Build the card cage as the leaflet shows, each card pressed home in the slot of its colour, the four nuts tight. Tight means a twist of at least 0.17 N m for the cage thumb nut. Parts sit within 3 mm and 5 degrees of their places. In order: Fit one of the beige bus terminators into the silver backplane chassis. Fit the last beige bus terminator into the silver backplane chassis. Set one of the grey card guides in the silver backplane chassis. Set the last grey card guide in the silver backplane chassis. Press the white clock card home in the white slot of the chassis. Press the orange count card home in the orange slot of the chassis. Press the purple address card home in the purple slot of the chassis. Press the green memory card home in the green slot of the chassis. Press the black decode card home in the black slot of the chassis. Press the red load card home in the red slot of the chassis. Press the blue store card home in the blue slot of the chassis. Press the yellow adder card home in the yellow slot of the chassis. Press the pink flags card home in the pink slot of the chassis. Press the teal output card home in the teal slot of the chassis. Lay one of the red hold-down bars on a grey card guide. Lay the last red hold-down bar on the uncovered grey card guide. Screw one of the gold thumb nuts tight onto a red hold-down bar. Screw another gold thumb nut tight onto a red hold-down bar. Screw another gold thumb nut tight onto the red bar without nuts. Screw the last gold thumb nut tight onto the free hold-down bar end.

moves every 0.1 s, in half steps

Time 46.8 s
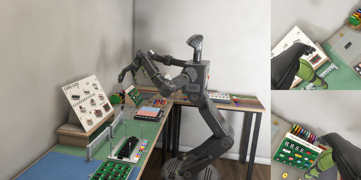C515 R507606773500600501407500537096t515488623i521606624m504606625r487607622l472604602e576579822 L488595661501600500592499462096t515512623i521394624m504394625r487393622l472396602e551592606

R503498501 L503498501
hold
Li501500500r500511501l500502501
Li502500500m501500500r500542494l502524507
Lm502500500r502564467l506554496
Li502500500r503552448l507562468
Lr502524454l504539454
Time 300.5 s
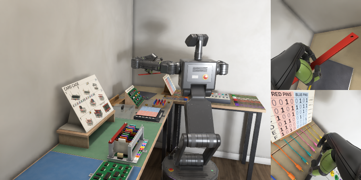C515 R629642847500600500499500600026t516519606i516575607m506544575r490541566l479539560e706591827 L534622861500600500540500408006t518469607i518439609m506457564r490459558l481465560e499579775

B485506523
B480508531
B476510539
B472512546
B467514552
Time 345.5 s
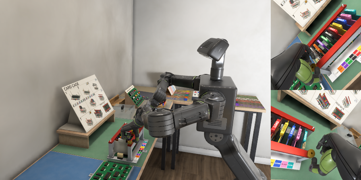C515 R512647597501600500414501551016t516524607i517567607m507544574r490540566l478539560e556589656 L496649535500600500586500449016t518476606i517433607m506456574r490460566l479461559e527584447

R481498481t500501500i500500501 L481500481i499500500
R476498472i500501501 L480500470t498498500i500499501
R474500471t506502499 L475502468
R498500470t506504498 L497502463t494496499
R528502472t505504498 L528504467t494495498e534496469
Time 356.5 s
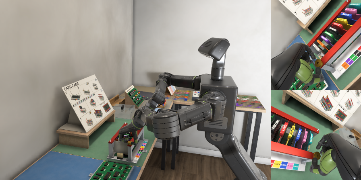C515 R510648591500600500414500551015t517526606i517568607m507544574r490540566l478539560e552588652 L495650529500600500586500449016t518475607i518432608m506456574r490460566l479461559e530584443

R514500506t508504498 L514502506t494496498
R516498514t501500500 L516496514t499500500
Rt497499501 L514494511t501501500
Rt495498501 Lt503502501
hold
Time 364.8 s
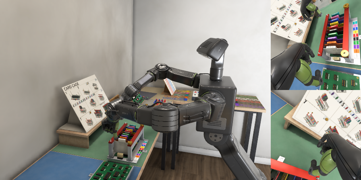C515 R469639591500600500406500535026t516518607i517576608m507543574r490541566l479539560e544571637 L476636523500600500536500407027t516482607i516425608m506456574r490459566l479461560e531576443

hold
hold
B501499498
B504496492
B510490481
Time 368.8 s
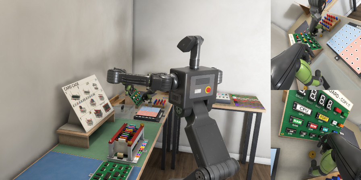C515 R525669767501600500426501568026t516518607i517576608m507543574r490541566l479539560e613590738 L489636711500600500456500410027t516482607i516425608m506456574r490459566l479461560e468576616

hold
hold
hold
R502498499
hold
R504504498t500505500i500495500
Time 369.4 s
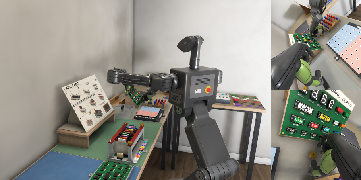C515 R525670767500600500426500567026t516518607i517576608m507543574r490541566l479539560e613592738 L489636711500600500456500410027t516482607i516425608m506456574r490459566l479461560e468576616

R503512496499500498500
R503518496i500495500
R504520498i501495500
R504514498t501501500i501495500
Rt500496500i501495500
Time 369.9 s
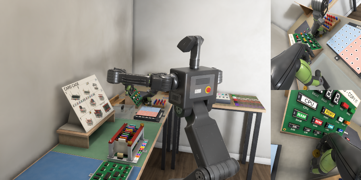C515 R525675766501600500426501567017t516523607i517568608m507543574r490541566l479539560e612595737 L489636711500600500456500410027t516482607i516425608m506456574r490459566l479461560e468576616

R502498499i500495500
Ri500495500
Ri501495500
Ri501494500
Ri501495500
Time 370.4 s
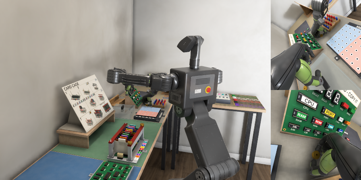C515 R525675767501600500426501567017t516519607i518559608m507543574r490541566l479539560e612595737 L489636711500600500456500410027t516482607i516425608m506456574r490459566l479461560e468576616

Ri500494500
Ri500494500
Rt500502499i500498498
Rt500507498i501496496m500500498r500500498l500501498
Rt501511497i502493494m500500497r500500497l500500497
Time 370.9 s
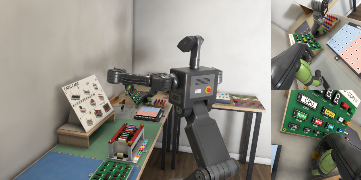C515 R525675767501600500426501567013t516522606i519557608m507544573r490541565l479539559e612595737 L489636711500600500456500410027t516482607i516425608m506456574r490459566l479461560e468576616

Rt501511497i502490494l501500497
Rt500503499i501494497m500500499r500500499l501500500
Rt499496500i500498500m500500502r500500502l500500502
Rt498493500i500500499
Rt498493500i500502499
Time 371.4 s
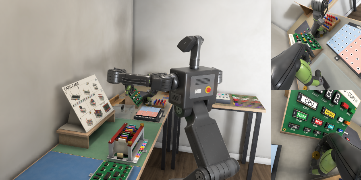C515 R525675767501600500426501567016t516520607i518558608m507543573r490541565l479539559e612595737 L489636711500600500456500410027t516482607i516425608m506456574r490459566l479461560e468576616

Rt498490505i498515499m500500501
Ri498517500
Rt500498500
Rt499502496m499500501l500500501
Rt500503495
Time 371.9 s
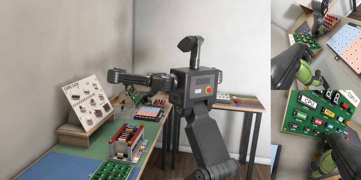C515 R525674766501600500426500567029t515515608i516575608m506543574r490541566l479539559e612595737 L489636711500600500456500410027t516482607i516425608m506456574r490459566l479461560e468576616

Rt501504497i500502500
Rt502503499
R502496499
R504486498
R504470498
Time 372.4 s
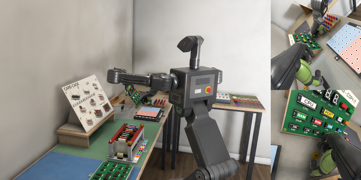C515 R525673767501600500426500567026t516518606i516576608m506543574r490541566l478539560e612594737 L489636711500600500456500410027t516482607i516425608m506456574r490459566l479461560e468576616

R502470499i500499500
R502484499
R504494498
hold
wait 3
R505502497
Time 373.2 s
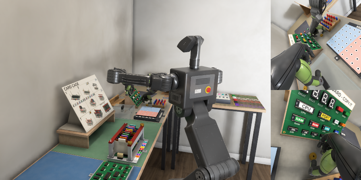C515 R525670766501600500426501567026t516519606i516575608m506543574r490541566l478539560e613592738 L489636711500600500456500410027t516482607i516425608m506456574r490459566l479461560e468576616

R507506496
R507508496501500502500
R507508496
R507508496
R505508497
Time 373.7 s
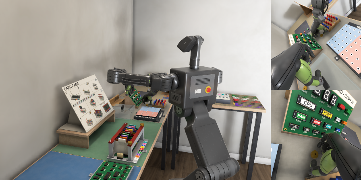C515 R526672766500600500426500567026t516519606i516575608m506543574r490541566l478539560e614593738 L489636711500600500456500410027t516482607i516425608m506456574r490459566l479461560e468576616

R504510498
R504510498
R502508499
R502508499
R504510498
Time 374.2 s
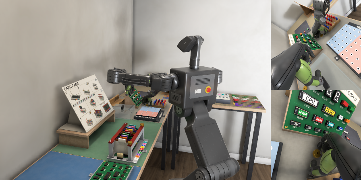C515 R526675766500600500426500567026t516519606i516575607m506543574r490541566l478539560e613595737 L489636711500600500456500410027t516482607i516425608m506456574r490459566l479461560e468576616

R504498498
R504496498
hold
hold
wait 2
R504492498t500502500i500498500
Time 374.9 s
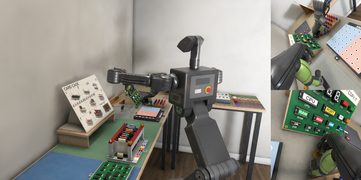C515 R526675766500600500426500567025t516519606i516575607m506543574r490541566l478539560e613595737 L489636711500600500456500410027t516482607i516425608m506456574r490459566l479461560e468576616

R504488495t500504500i500495500
hold
Rt501503500i501495500
Ri501495500
hold
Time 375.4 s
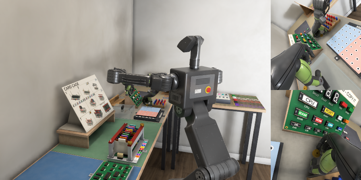C515 R526674765500600500426500567018t517523606i517568607m506543574r490541566l478539560e614594738 L489636711500600500456500410027t516482607i516425608m506456574r490459566l479461560e468576616

Rt500503500i500495500
Rt500504500i500495500
Rt500504500i500495500
Rt500504500i500495500
Rt500501499i500498499
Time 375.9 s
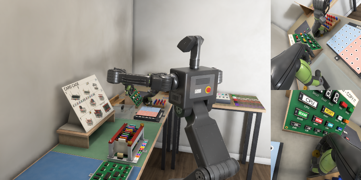C515 R526674765500600500426500567012t517527607i518563608m506543574r490541566l478539560e614594738 L489636711500600500456500410027t516482607i516425608m506456574r490459566l479461560e468576616

Rt500506498i501494497m500500498r500500498l500500498
Rt501510496i502490494m501500497r500500497l501500497
Rt501511496i502489494
Rt501512495i502487494m500500497r500500497l501501497
Rt501510496i502488495m500500497r500500497
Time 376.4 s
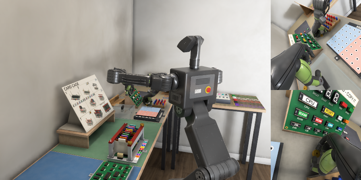C515 R526674765500600500426500567010t517528607i518563608m507543571r490541563l479539557e614594738 L489636711500600500456500410027t516482607i516425608m506456574r490459566l479461560e468576616

R504494498t500506498i501492497m500500497l501500498 L498500501500498500500
R505468497t500505498m500500497r500500497l500500498 L476510510500484500500
R509436495m500500497l500500498 L447522520500468500500
R525418478500496500500t500505497m500500497r500501497l500500498 L423534529500456500500
R546414458500490500500t500506497m500500497l500501498 L407540534501446502500
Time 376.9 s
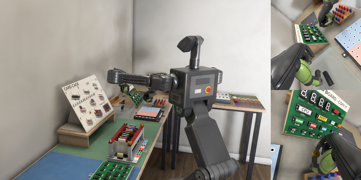C515 R528663763500600500425500566010t518528607i518563609m506543566r491541559l479540553e618586740 L478641715500600499476499403027t516482607i516425608m506456574r490459566l479461560e468578618

R565432442500486500500i502491496 L404540536501442502500e504502538
R577458431497482499500t500508496i502490495m500501498r499501498 L405542538503442501500
R583484426497480499500t500509495i502488494l500501499 L401542540503444501500
R581502426500482500500t500510495i502487493m500501499r499501499 L404548536501444502500
R568508436500486500500t501512494i503486492m500501499r500501499 L419562531501452502500
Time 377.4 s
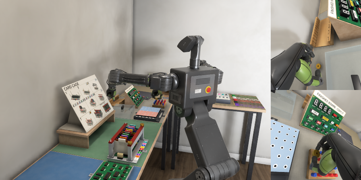C515 R545653748500600501416499555010t518528607i518563609m506544563r490542556l478541551e640578744 L454652725501600500524500403027t516482607i516425608m506456574r490459566l479461560e470581631

R551506451497488499500 L438576523501464502500e520536564
R529502474 L463574515501478502500
R511500490t501510495i502487493 L484558508501490502500
Rt500506497i501491496 L496534500501496502500
Rt500504497i501492496
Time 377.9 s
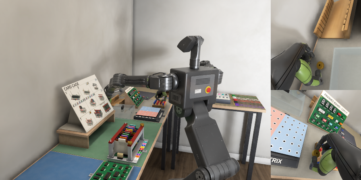C515 R554655739500600500413500549011t518528607i518563609m506545562r490543556l478542551e646578744 L441671729501600500546500411027t516482607i516425608m506456574r490459566l479461560e473590641

Ri501492496 L504498498
hold
hold
hold
Rt499505497 L507506496t501495500i501505500
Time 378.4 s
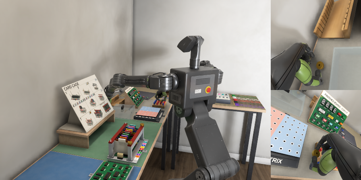C515 R554655739500600500413500549011t518528607i518563609m506545562r490543556l478542551e646578744 L441671729500600500547500412027t516482607i516425608m506456574r490459566l479461560e473590642

Ri501491496 L512516494
L510518493i501505500
Rt500506497 L504514495i500505500
Li500505500
L504500500t499504500i500505500
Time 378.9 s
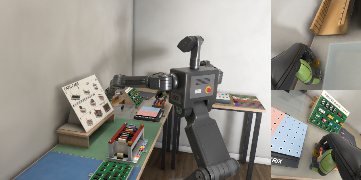C515 R554655739500600500413500549011t517528607i518563609m506545562r490543556l478542551e645578744 L442675728500600500547500412017t517477607i517433608m506456574r490459566l479461560e473592642

Li501505500
Li501505500
Li501505500
Li500505500
Li500505500
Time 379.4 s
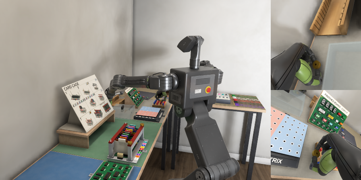C515 R554655739500600500413500549011t517528607i518563609m506545562r490543556l478542551e645578744 L443675729500600500547500412018t516481607i518440608m506456574r490459566l479461560e473592642

Li500505500
Li501505500
Li500503500
Lt501495499i501503498m500500499l500500499
Lt501490497i501507495m500500497r500500497l501500497
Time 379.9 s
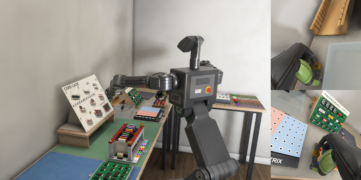C515 R554655739500600500413500549011t517528607i518563609m506545562r490543556l478542551e645578744 L443675729500600500547500412016t516481607i519444608m507456574r490459566l478461559e473592642

Lt501486496i502510493
Lt500489496m500500497
R502494499 L504478498t500492496i503514491m500500497r500500497l501499497
R502490499 L504446498498498501500i503514491m500500497
R504484498 L512414494500496500500t499494495m500500497r500500497
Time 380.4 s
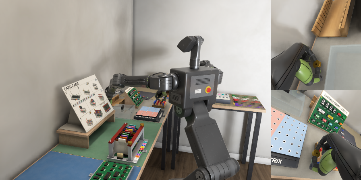C515 R554654739500600500413500549011t517528607i518563609m506545562r490543556l478542551e646578744 L443670729500600500547500412011t518474608i519440610m507456569r490460561l479460555e473589640

R505480497 L533396485500492500500m500500497r500500497l500500498e488432468
R506476495500498500500 L562406472500484500500e487442457
R506476495 L593436461500474500500m500500497r500499497l500500498e489468452
R505474497 L607460454500468500500e493480465
R504474498 L613468453500468500500m500500497r499499498l500499499
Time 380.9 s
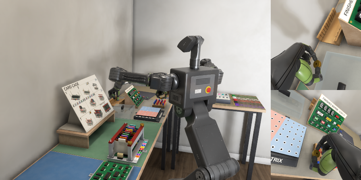C515 R555648738500600500413500549011t517528607i518563609m506545562r490543556l478542551e647574743 L461650720500600500562500422011t518474608i520440610m507456565r491459557l479460552e469576628

R504474498 L615468452500468500500
R505478497 L615468452499466498500
R505480497 L615470452499466498500m500499499r500498499l500499499e509482531
R504480498500498500500 L617472451497468499500e516474548
R504484498 L604472457497472499500
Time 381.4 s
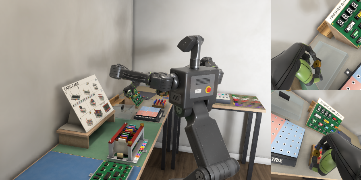C515 R555642738500600500412500548011t517528607i518563609m506545562r490543556l478542551e648571743 L491642707499600501583501444012t518474608i520440610m507455563r490457556l478459551e471571632

R504488498 L584478466497476499500
R502490499 L555486476499484498500
hold
L506500495
R501496497
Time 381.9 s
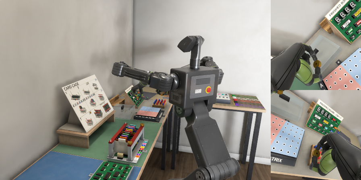C515 R556641738500600500412500548011t517528607i518563609m506545562r490543556l478542551e649570742 L503639702500600501589501455012t518474608i520440610m507455563r490457556l478458551e473569638

hold
hold
hold
B498503506
B494509516
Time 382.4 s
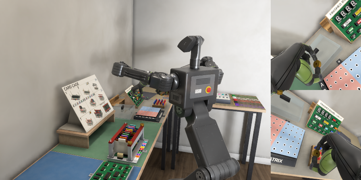C515 R554641737500600499412500547011t517528607i518563609m506545562r490543556l478542551e648570742 L502639701500600500590500456012t518474608i520440610m507455563r490457556l478458551e473569637

B490516528
B486522538
B482527548
B479532557
R501498497 B476536564
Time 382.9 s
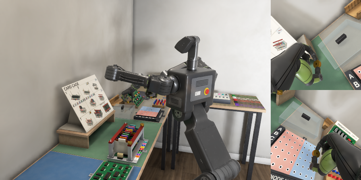C515 R532641715500600500406500533011t517528607i518563609m506545562r490543556l478542551e623569735 L486639672500600500595500470012t518474608i520440610m507455563r490457556l478458551e467569604

B474538570
B472540574
B470542577
B470543578
B470542577
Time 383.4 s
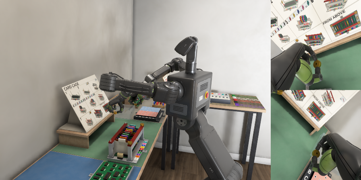C515 R497641662500600500400500502011t517528607i518563609m506545562r490543556l478542551e583570712 L467639606500600500600500501012t518474608i520440610m507455563r490457556l478458551e469569543

B472541574
B473539570
L502496504498500501500 B476535564
B479531557
B482527549
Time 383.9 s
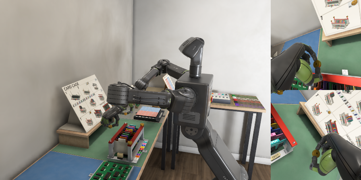C515 R483641614500600500403500478011t517528607i518563609m506545562r490543556l478542551e552570683 L468639553500600500597500525012t518474608i520440610m507455563r490457556l478458551e485569490

L503498505 B486522539
B490516528
B494509517
hold
Rt499505497i502490495
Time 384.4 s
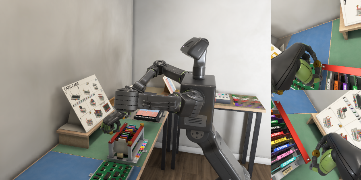C515 R481641600500600500404500470011t517528607i518563609m506545562r490543556l478542551e543570670 L470639537500600500595500532012t518474608i520440610m507455563r490457556l478458551e495569472

hold
hold
hold
hold
hold
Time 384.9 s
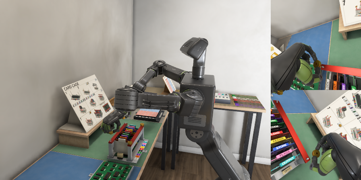C515 R481641600500600500404500470011t517528607i518563609m506545562r490543556l478542551e543570670 L470639538500600500595500532012t518474608i520440610m507455563r490457556l478458551e495569472

hold
R503500501 L501502502
R515512499500496500500 L498524496
R525524496500492500500 L496544493502498499500
R519518497 L497534495
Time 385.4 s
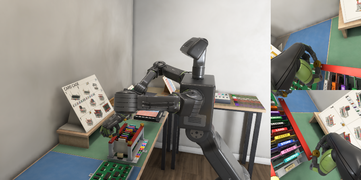C515 R484644600500600500406500467011t517528607i518563609m506545562r490543556l478542551e544571671 L470646537500600500594500533012t518474608i520440610m507455563r490457556l478458551e494572472

R509506500 Lt498495496i501515490
hold
hold
hold
hold
R500496500 L501498497
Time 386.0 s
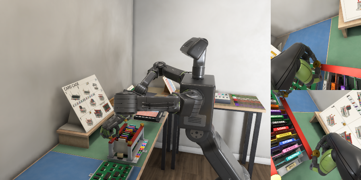C515 R485645600500600500406500467011t517528607i518563609m506545562r490543556l478542551e544572671 L469646537500600500594500533012t517474608i518440609m507455563r490457556l478458551e494573472

R499496498
hold
L502496499
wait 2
R503500501 L504500500
R505504502 L504502500
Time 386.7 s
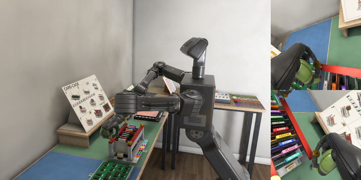C515 R484645599500600500406500467011t517528607i518563609m506545562r490543556l478542551e544572671 L469646536500600500594500533012t517474608i518440609m507455563r490457556l478458551e494573472

R507504501 L504504498
R505504502 L504504498
R503504501 L504504500
R502504499 L503504501
R502502499
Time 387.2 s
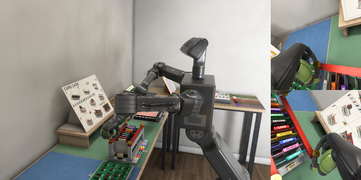C515 R485646600500600500406500467011t517528607i518563609m506545562r490543556l478542551e544573671 L470647536500600500594500533012t517474608i518440609m507455563r490457556l478458551e494574472

R503502501
R503502501 L502502499
R502502499
R502502499
R502502499
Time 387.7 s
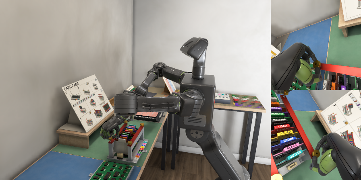C515 R485647600500600500406500467011t517528607i518563609m506545562r490543556l478542551e544574671 L470647536500600500594500533012t517474608i518440609m507455563r490457556l478458551e494574471

R500502500
R500502500
Rt500506497 L503500501
Rt500507497i502489494
Rt500509496i502487493
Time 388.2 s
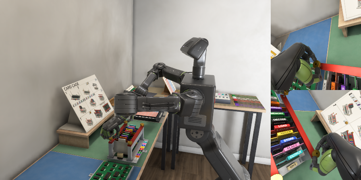C515 R485648600500600500406500467011t517528607i518563608m506545562r490543556l478542551e544574671 L470647536500600500594500533012t517474608i518440609m507455563r490457556l478458551e494574472

R501500502t500510496 Lt497495496i503516490
Rt501511495i503485492
hold
hold
hold
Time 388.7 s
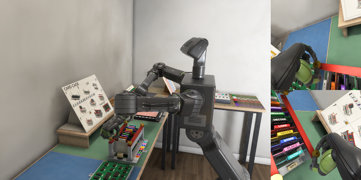C515 R485648600500600500406500467011t517528607i518563608m506545562r490543556l478542551e544574671 L470647536500600500594500533012t515474608i520440609m507455563r490457556l478458551e494574472

hold
hold
L502500499t500495496
L502502499
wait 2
L500502500
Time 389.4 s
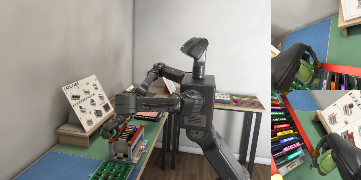C515 R485648600500600500406500467011t517528607i518563608m506545562r490543556l478542551e544574671 L470647536500600500594500533012t516474608i520440609m507455563r490457556l478458551e494574472

hold
hold
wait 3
Lt501495497
hold
L502500499
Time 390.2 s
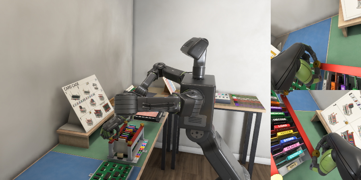C515 R485648600500600500406500467011t517528607i518563608m506545562r490543556l478542551e544574671 L470647536500600500594500533012t516474608i520440609m507455563r490457556l478458551e494574472

hold
L500498500
hold
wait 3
L500498500
L500500500
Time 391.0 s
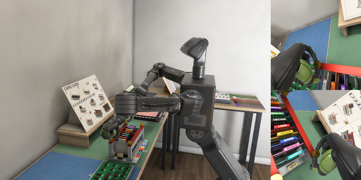C515 R485648600500600500406500467011t517528607i518563608m506545562r490543556l478542551e544574671 L470647536500600500594500533012t517475608i520441609m507455563r490457556l478458551e494574472

L500502500
L500502500
hold
hold
L500500500
hold
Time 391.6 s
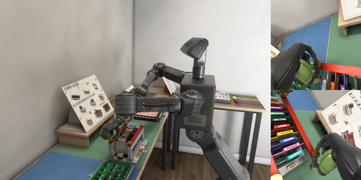C515 R485648600500600500406500467011t517528607i518563608m506545562r490543556l478542551e544574671 L470648536500600500594500533012t517475608i520441609m507455563r490457556l478458551e494575472

hold
hold
L499500498
L500500496
Lt500494495
L498500496
